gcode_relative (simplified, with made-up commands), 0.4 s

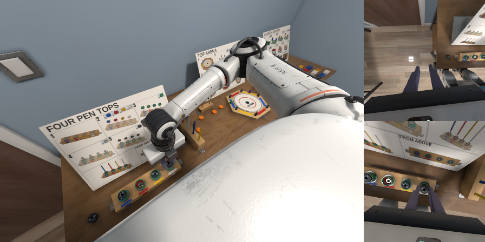R 316 -103 69, 0 0 -100, 5 -100 0, 29. L 340 410 307, 0 0 -100, 11 -99 0, 30. Base. Head -34 51. Camera 133 -43 566, 52 -36 -77, -56 -83 0

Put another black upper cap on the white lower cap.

T1 G91 G1 X0.0 Y0.1 Z-6.8 A0.0 B0.0 C0.0 S44.0
